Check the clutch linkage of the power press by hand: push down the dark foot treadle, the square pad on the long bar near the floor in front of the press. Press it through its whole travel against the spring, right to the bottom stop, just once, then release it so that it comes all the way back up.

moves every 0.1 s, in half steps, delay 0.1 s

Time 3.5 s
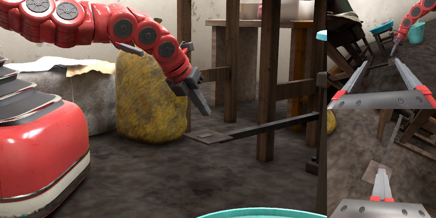C513 R526573522548578540577484439000e446514476 L490534576568520430427527437080e398518604

hold
hold
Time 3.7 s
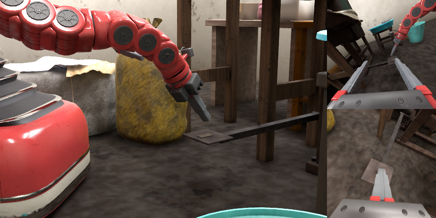C513 R525574522548578540577484439000e446515476 L490536576568520430427527437080e398519604

hold
hold
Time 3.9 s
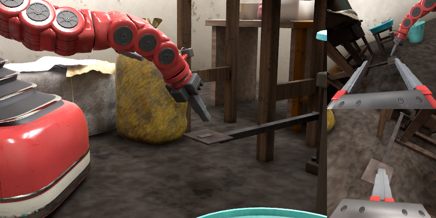C513 R525574522548578540577484439000e446515476 L490536576568520430427527437080e398519604

R501518502502500499500
R501540502
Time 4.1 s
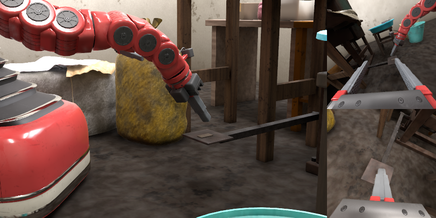C513 R525575522548578540577484439000e446515476 L490536576568520430427527437080e398519604

R501558502
R499566498
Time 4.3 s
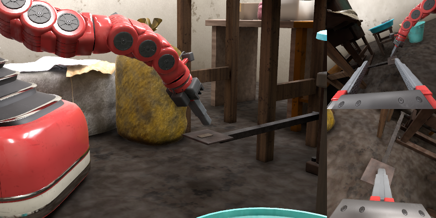C513 R526580522549577541577484439000e447517478 L490536576568520430427527437080e398519604

R500574500
R499586498
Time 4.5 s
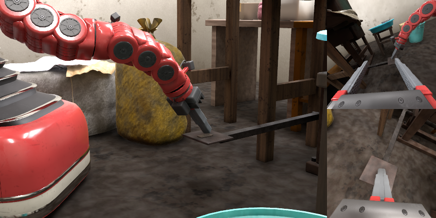C513 R526584522549577542577484439000e447518479 L490536576568520430427527437080e398519604

R498602496
R498606496
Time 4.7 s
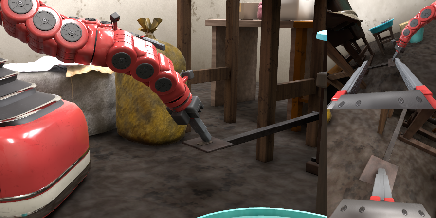C513 R526590522549576542577484438000e447520481 L490536576568520430427528437080e398519604

R498582496 L500500500
hold
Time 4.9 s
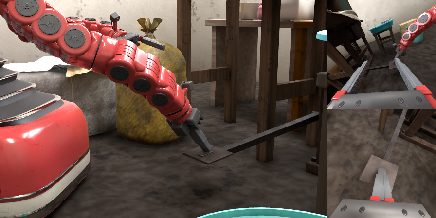C513 R526594522550575543577485438000e448522484 L490536576568520430427528437080e398519604

R500504500500500500510
R500502500502500499505
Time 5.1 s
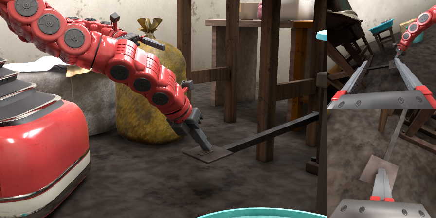C513 R526594522549575543577485438000e448522484 L490536576568520430427528437080e398519604

hold
R496522506499500503500
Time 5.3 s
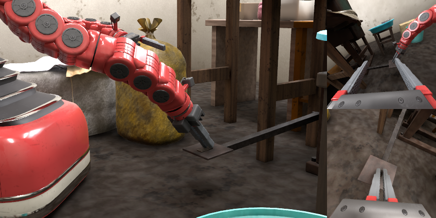C513 R526592522550574545577485438000e447522482 L490536576568520430427528437080e398519604

R501522502
R498520501
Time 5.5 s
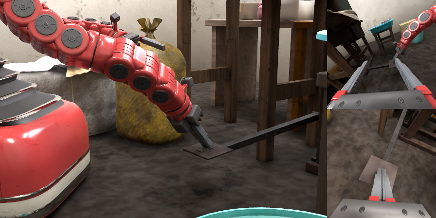C513 R526592522550574545577485438001e447522482 L490536576568520430427528437080e398519604

R498518501
R498516501
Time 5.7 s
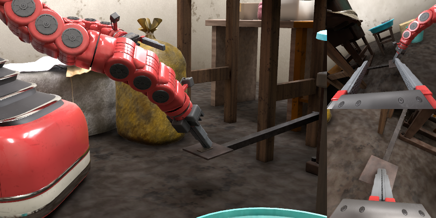C513 R526592522550574544577485438000e447522482 L490536576568520430427528437080e398519604

R496516502
R496516500
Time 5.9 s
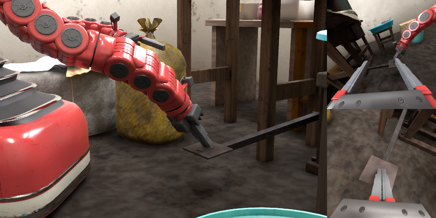C513 R526592522550574544577485438000e447522482 L490536576568520430427528437080e398519604

R496516500
hold
